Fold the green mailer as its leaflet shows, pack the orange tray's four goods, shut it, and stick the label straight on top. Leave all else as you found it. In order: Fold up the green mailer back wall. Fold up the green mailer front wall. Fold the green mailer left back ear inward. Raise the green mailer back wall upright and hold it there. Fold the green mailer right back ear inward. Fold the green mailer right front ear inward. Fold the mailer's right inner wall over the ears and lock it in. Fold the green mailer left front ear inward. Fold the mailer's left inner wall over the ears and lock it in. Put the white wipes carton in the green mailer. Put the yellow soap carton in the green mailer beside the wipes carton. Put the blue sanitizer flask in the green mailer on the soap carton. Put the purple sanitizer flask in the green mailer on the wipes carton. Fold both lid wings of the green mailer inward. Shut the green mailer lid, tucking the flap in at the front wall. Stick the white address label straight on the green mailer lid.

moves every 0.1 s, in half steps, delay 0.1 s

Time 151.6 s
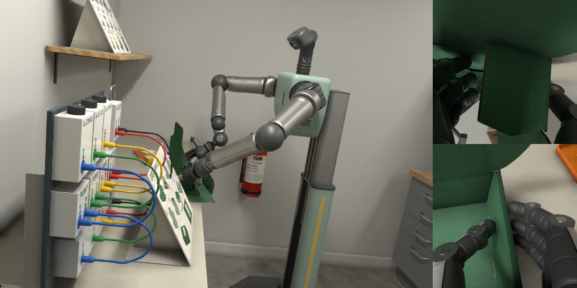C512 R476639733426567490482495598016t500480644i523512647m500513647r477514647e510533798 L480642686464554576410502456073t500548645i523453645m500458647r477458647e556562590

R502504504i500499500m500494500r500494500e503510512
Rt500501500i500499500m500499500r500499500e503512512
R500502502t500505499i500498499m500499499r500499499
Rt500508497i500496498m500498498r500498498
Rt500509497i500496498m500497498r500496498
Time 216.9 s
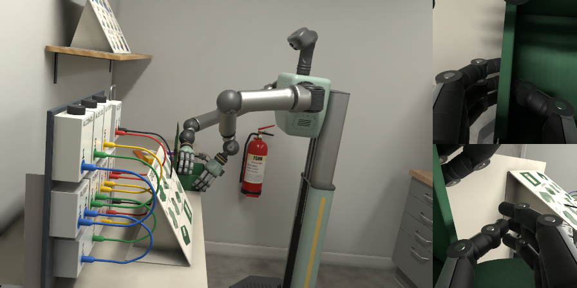C512 R483627665508547412517413454000t500497644i523502646m500511648r477502646e520573788 L496644680444582486484507599003t500512642i523491644m500491644r477492643e518541634

R497540508 L502516498
R497544508m500495498
R498542506i500501500r500501500
Rt500494501m500494499
Rt500493501
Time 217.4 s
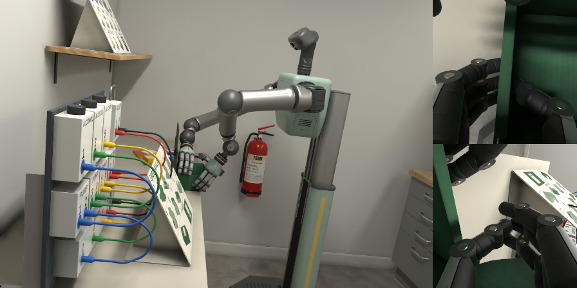C512 R483628666508549413518414453000t500500643i523503646m500513648r477503646e520573788 L496644680445582486484507599003t500512642i523491644m500491644r477492643e518541633

hold
hold
Rt500492501m500494498
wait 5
Rm500494498
hold
Rt500491501
hold
Rm500495498
hold
Rm500494498
Rt500492501r500499500
hold
Rt500491501
Rm500494498
hold
Ri500499500
Rt500491501
Rm500495499
hold
hold
hold
hold
R499506508t500489502i500501500m500495498r500501500 L502514498
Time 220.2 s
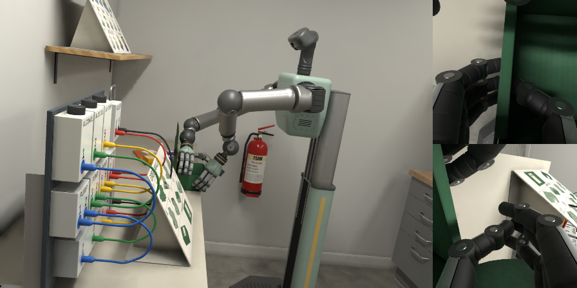C512 R483628665507550414518414452000t500502640i523502646m500514649r477502646e519573788 L496644680445582486485507599003t500512642i523491644m500491644r477492643e518541633

R499474512t500481503i500508501m500502499r500508501e500492520 L502512498
R500448522t500474503i500518501m500512499r500518501 L502510498
R503438544t500476502i500521500m500517500r500518500 L502508500
R503450585m500512500r500515500 L502506500
R499460616500496502500t500492501r500509500 L500506498
